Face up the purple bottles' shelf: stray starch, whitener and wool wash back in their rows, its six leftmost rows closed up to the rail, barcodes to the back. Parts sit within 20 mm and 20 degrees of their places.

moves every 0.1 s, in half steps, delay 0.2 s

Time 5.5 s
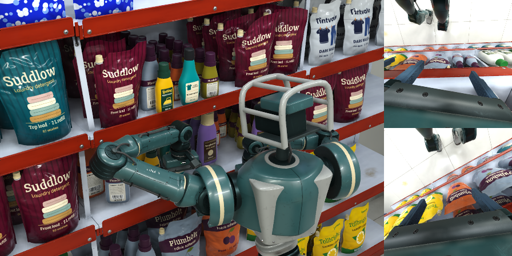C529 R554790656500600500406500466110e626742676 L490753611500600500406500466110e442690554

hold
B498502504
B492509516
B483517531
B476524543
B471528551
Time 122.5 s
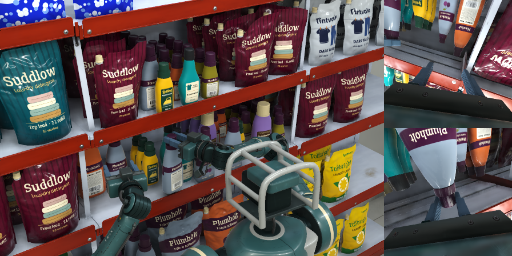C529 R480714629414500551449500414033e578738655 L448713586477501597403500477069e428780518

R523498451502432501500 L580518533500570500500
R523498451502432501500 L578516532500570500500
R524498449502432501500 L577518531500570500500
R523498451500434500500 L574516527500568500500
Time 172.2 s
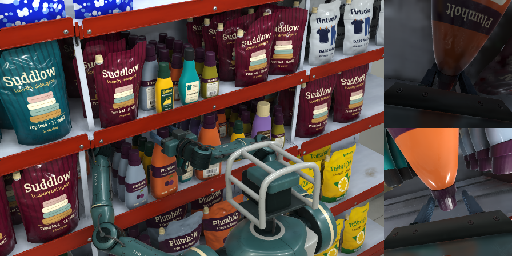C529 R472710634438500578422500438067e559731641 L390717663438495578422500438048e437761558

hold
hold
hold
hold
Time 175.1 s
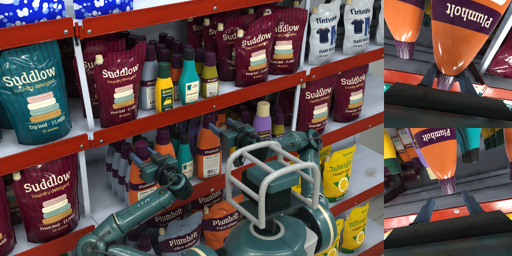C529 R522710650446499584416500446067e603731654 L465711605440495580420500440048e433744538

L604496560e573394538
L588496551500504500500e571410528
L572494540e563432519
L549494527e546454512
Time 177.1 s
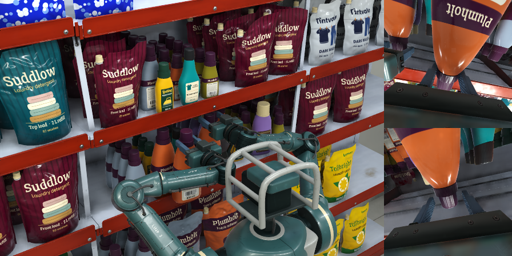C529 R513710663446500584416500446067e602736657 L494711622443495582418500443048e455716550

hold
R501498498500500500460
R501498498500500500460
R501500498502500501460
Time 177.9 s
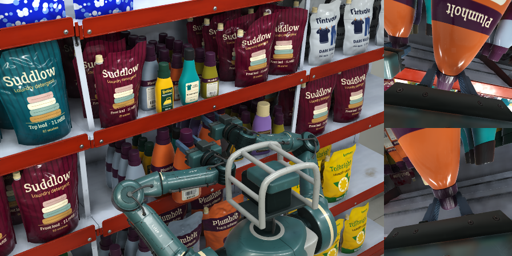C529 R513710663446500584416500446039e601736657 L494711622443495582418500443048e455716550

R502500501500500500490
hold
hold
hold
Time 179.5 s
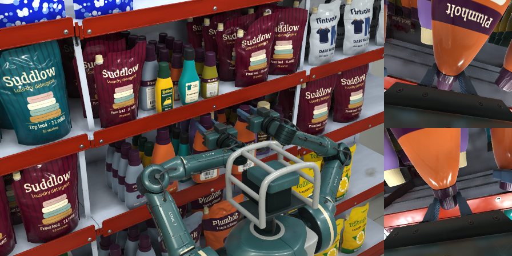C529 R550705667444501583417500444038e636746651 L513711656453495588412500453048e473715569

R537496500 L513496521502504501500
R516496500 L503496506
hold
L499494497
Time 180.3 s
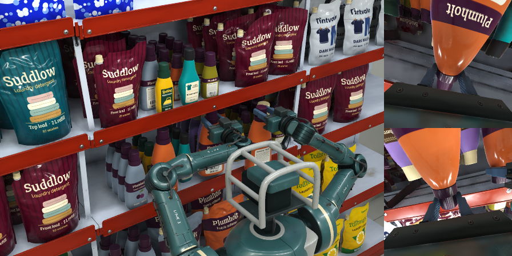C529 R559705667443501582418500443038e644751647 L516711662455495589411501455048e477717572

R500494496
hold
L500494496
hold
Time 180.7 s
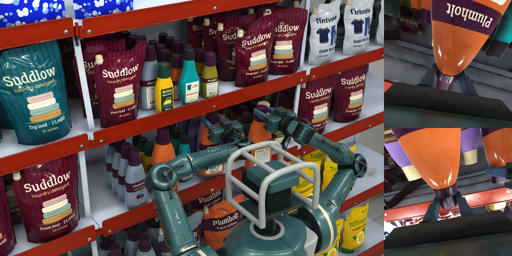C529 R559705667443501582418500443038e644751647 L517711662455495589411501455048e477717572

hold
hold
L493500505
L487508511
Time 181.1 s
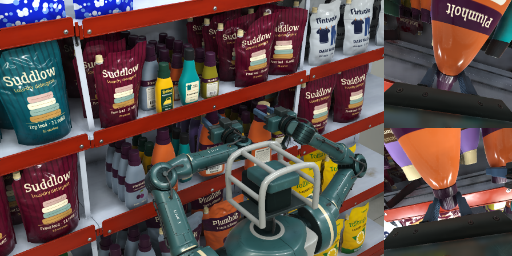C529 R559705667443501582418500443038e644751647 L517711662455495589411501455048e477717572

R501496498 L484518512501500503500
L489524508
L495520502
L500512500
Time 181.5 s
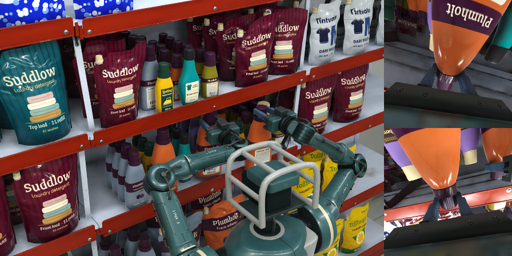C529 R559705667443501582418500443038e644751647 L514715664455495589411500455048e475719573

L501504498
L501502498500500500518
hold
hold
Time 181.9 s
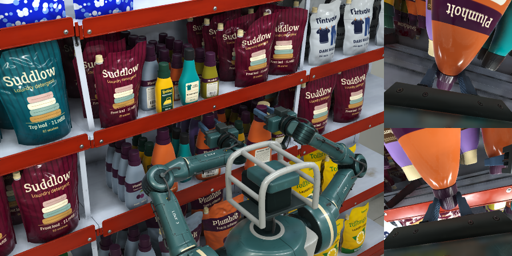C529 R559705667443501582418500443038e644751647 L514717664455495589411500455049e474720574

hold
hold
hold
hold
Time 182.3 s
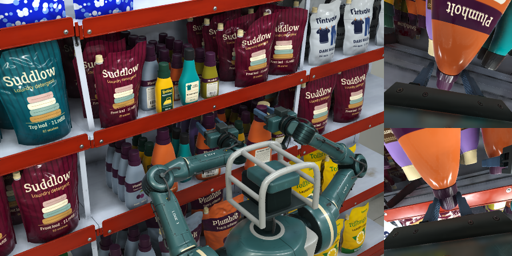C529 R559705667443501582418500443038e644751647 L514717664455494589411500455066e474720574

hold
hold
hold
L500500500
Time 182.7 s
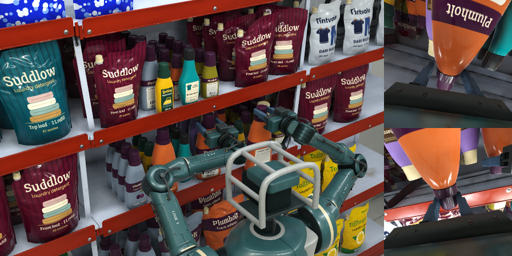C529 R559705667443501582418500443038e644751647 L514717664455495589411500455066e474720574

hold
hold
hold
R490496490502492501500 L506500485
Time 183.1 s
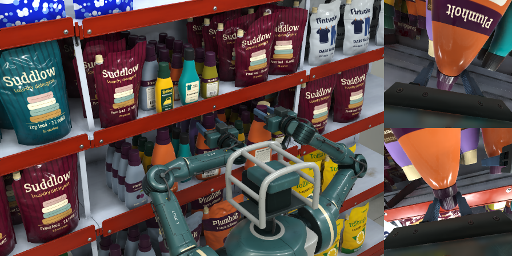C529 R559705667443501582418500443038e644751647 L514718664455495589411500455066e474720574

R477496480502484501500 L513500468500504500500
R457494462502472501500 L511496451500514500500
R437494445502460501500e494496503 L502496439500524500510
R417494427502446501500e489498508 L481494430500540500500e401512427
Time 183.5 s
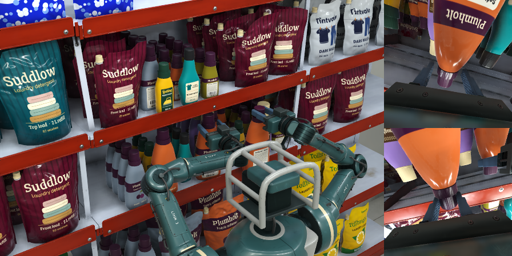C529 R554705663434500575425500434038e644751647 L516717659460495591409500460066e471720572

R406494414502436501500e478500515 L465492423500554500500e367536397
R398496407500430500500e464500524 L453492415501564498500e357566370
R398496407502430501500e451500530 L451492411500566500500e371584353
R407494412502434501500e440500533 L453492415500564500500e403582348
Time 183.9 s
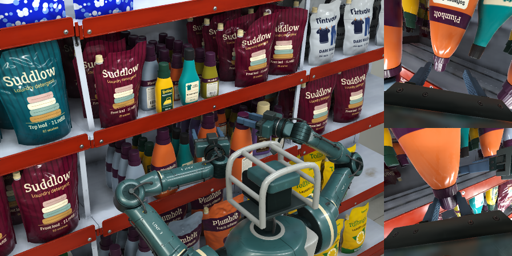C529 R535704646408500540460500408038e639751650 L510716643495495600400500495076e446727552

R415494419502440501500 L458492419500562500500e441562346
R432496433501450503500 L467492431500550500500e472534368
R453496453501466503500 L475488450503534499500e492516411
R469496469499476502500 L482490467503526499500e498514446
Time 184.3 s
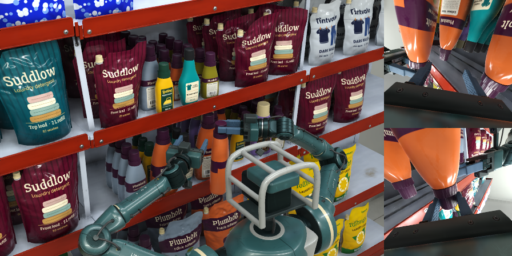C529 R517704629400500497503500400038e625751657 L501715626536496593407500536076e432740521

R473496474500478500500 L483492472501522498500
R471496470500478500500 L481492471501520498500
R471494470501478503500 L481496471500520500500
R468496466499476502500 L482498467500524500500
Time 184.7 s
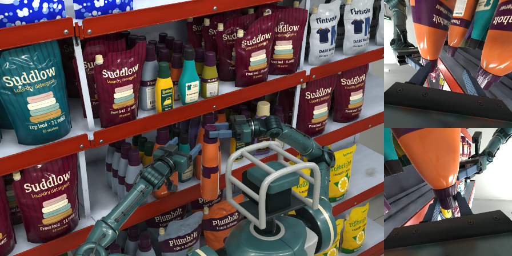C529 R510704622402500480520500402038e616752660 L497714620551495586414500551076e431745513

R453498456499468502500 L475496454500534500500
R442498443500458500500 L471494441502544501500
R443496446499460502500 L470494438502544501500
R454496454499466502500 L474494447502538501500e495546525
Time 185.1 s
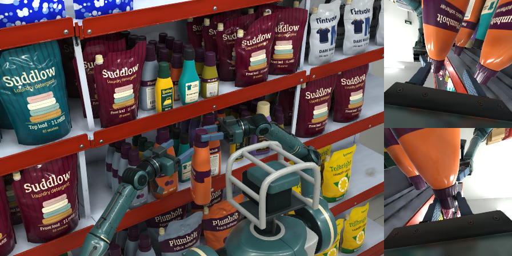C529 R501704613410500457543500410038e600755662 L491713610570495571429501570076e428760515

R470496467501476503500 L485496462502528501500e497536526
R482498479501484503500 L492498477500518500500e498522520
R492496489 L497498489500510500500
hold
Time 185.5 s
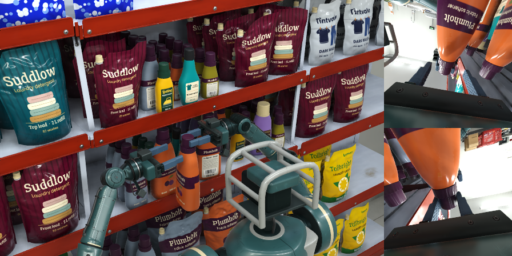C529 R493704606420500440560501420038e585758662 L487712602583494555445500583076e427767519

R503496499498500499500
hold
hold
hold
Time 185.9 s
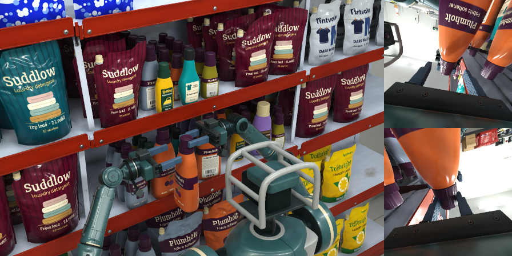C529 R493704605420500440560500420038e584758661 L487712601584494554446500584076e427768519

R500496500
hold
hold
hold
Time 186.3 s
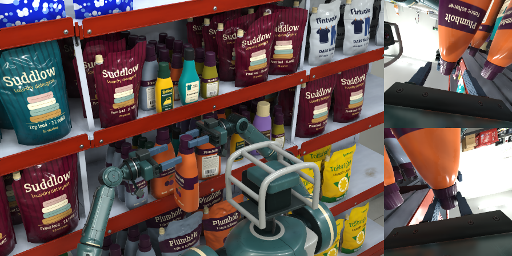C529 R493704605420500440560500420038e584758661 L487712601584494554446500584076e427768519

L510502506
L522502514499498502500e498500520
R502496501 L537502525e499502536
L544502529e501504548
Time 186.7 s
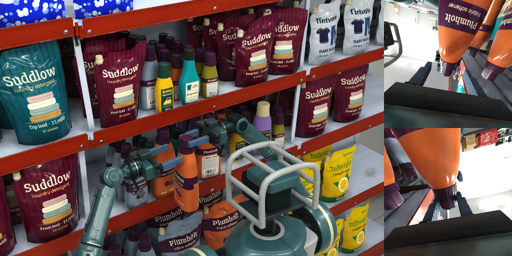C529 R493704605420500440560500420038e584758661 L489712603584495554446500584076e427768521

Re504496500 L540502527e506506547
L532500520e505500537
L522500514
L514502508
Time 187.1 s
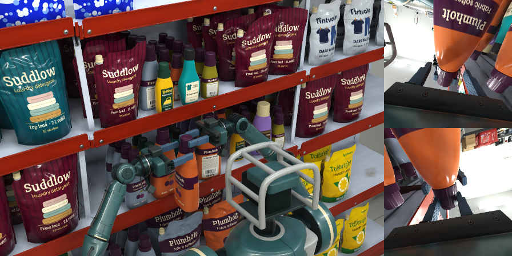C529 R493704605420500440560500420038e585757662 L497712608584495554446500584076e428768530

L505500503
hold
hold
L500500500500500500460
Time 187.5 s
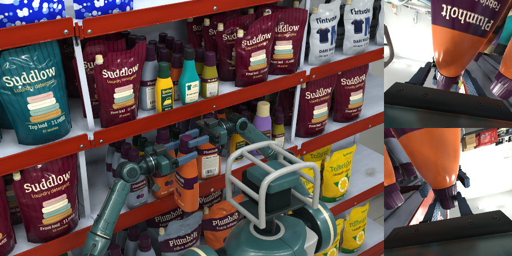C529 R493704605420500440560500420038e585758662 L498712609584495554446500584076e428768532

L500500500500500500460
L500500500500500500460
L501500498500500500460
L501500498500500500460
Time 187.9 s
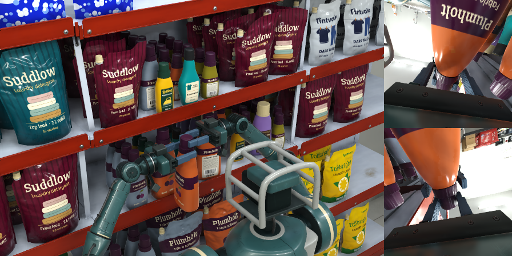C529 R493704605420500440560500420038e585758662 L498712609584495554445500584058e428768532

L500498500500500500460
L500498500500500500490
L502500501500500500490
L500500500500500500490
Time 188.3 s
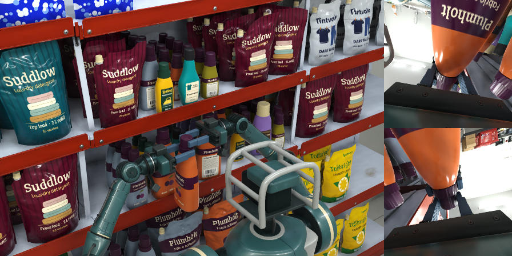C529 R493704605420500440560500420038e585758662 L498712609584495554446500584049e428768532

hold
hold
hold
hold
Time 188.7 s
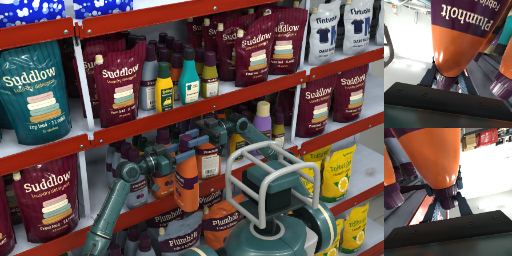C529 R493704605420500440560500420038e585758662 L498712609584495554446500584049e428768532

R501500498500500500535
hold
hold
L501492498
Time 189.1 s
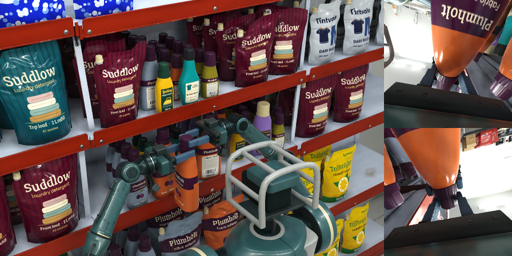C529 R493703605420499440560500420049e585757662 L498713610584496554446500584049e428768532

hold
hold
hold
hold
